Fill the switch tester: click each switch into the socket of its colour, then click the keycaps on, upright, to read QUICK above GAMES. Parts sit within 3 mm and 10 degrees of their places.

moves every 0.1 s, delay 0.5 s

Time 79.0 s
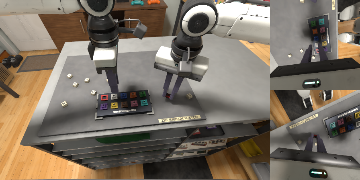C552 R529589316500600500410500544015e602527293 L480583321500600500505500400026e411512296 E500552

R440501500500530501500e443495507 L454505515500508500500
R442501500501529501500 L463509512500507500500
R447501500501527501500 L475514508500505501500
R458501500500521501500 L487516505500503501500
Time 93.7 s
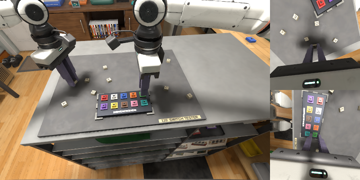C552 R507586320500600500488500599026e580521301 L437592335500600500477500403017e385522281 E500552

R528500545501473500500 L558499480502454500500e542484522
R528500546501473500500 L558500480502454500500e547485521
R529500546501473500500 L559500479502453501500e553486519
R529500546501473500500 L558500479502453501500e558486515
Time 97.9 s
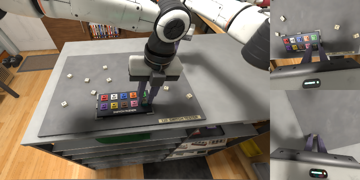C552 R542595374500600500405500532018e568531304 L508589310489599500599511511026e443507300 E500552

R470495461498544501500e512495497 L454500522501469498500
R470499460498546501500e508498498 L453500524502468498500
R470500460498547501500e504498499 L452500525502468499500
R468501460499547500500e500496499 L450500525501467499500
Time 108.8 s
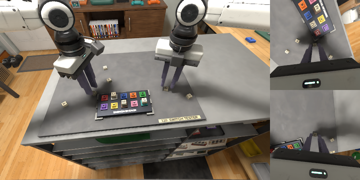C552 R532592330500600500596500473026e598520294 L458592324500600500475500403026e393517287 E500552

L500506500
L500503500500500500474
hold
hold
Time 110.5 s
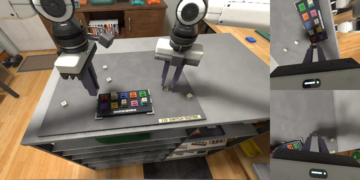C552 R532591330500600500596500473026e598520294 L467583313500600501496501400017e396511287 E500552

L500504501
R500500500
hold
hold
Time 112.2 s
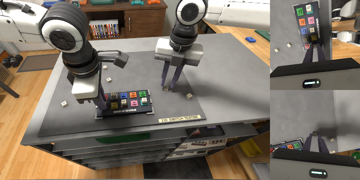C552 R532591330500600500596500473026e598520294 L472590306500600507511507401017e399511289 E500552

L500497500
hold
hold
hold
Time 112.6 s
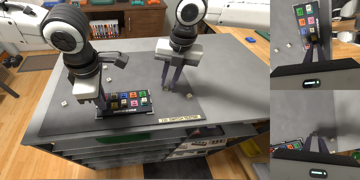C552 R532592330500600500596500473026e598520294 L472590306500600506511506401017e399511289 E500552

L500498500500500500510
L500498500500500500509
hold
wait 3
L499496500
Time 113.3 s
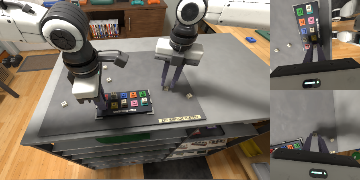C552 R532591330500600500596500473026e598520294 L472590306500600506511506401017e399511289 E500552

L499487500
L494484500500498500500
L485486501500493500500
L472492503499487500500e479497483
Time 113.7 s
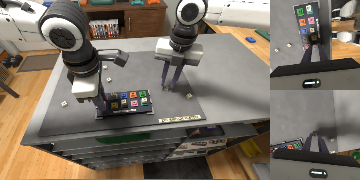C552 R532591330500600500596500473026e598520294 L472589306500600506511506401027e399511289 E500552

L461496505498482500500
L454499505497480500500
L451500505497478500500
L453502505498478500500
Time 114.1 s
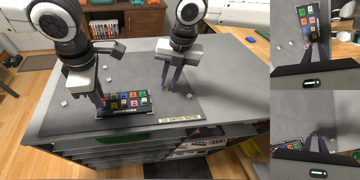C552 R532591330500600500596500473026e598520294 L470584306500600506514506401026e398509287 E500552

L457505505498480500500
L466510504499484500500e483509479
L476515503499489500500e490508487
L486516502499494501500e494507494
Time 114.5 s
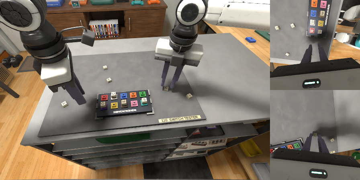C552 R532592330500600500596500473026e598520294 L453583308500600503540503408026e386510278 E500552

L495515501500498501500e498505499
L500510500e500502501
L500505500
hold
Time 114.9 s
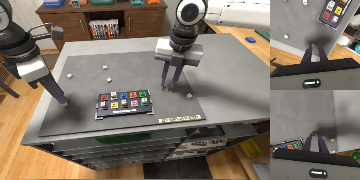C552 R532592330500600500596500473026e598520294 L436586310501600500564500423026e376516267 E500552

hold
hold
L501507500500501500500
L501514500
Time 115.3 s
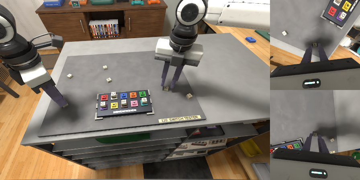C552 R532592330500600500596500473026e598520294 L434592310500600500566500425026e374518265 E500552

L500514500
L500510500500500500493
L500506500
L500503500500500500474
hold
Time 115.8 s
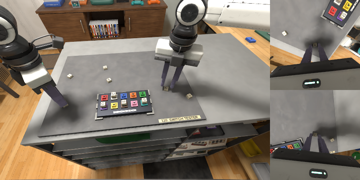C552 R532592330500600500596500473026e598520294 L434593310500600500566500425026e374519266 E500552

hold
hold
L500498500
L500487500
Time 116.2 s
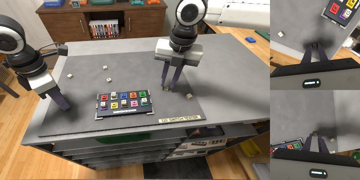C552 R532592330500600500596500473026e598520294 L434598310500600500565500424026e374520266 E500552

L502476500500499500500
L513473499500493500500
L527476499500485500500e514482515
L542481497500476500500e524478525
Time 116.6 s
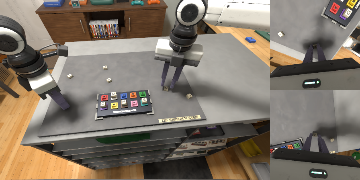C552 R532592330500600500596500473026e598520294 L434598310500600500565500424017e374520266 E500552

L553486496500468500500e533478532
L559492496500465499500e540479534
L560497496500464499500e544483533
L556500496500466499500e544485528
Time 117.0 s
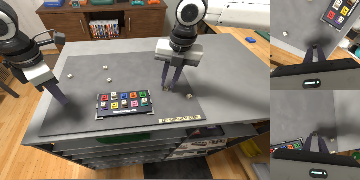C552 R532592330500600500596500473026e598520294 L438588310500600500571500429017e375518267 E500552

L549501496500470499500e541488522
L536500497500478498500e530491513
L523501498500486498500
L511508500500493499500
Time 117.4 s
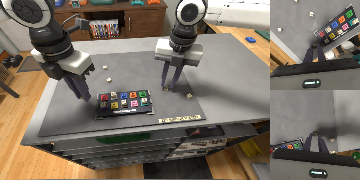C552 R532592330500600500596500473026e598520294 L461583309499600500595501469017e389508280 E500552

L503514500
L500511500
hold
hold
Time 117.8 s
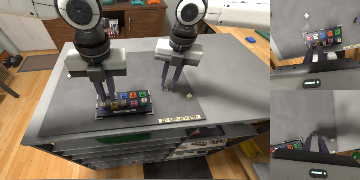C552 R532592330500600500596500473026e598520294 L479583307499600500600501508017e407502290 E500552

hold
R500504500 L501501501501500495500
R500507499500501500500 L501501501502500490500
R500508499 L500502500502500488500
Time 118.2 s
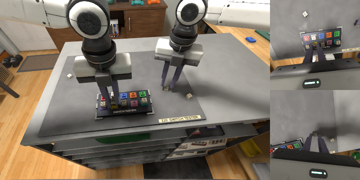C552 R532592330500600500596500473026e598520294 L481587307500600500599500512017e410503292 E500552

R500507500 L501502500502500489500
R500507500 L501503500
R500506500 L500505500
R500504500 L500506500
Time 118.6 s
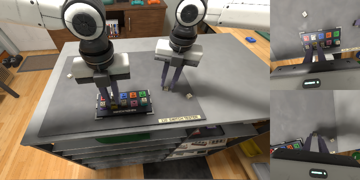C552 R532593330500600500596500472026e598520294 L481587307507600501599493512017e405505290 E500552

R500503500 L500507500
R500503500 L500509500
R500503500 L500511500
R500503500 L500512500
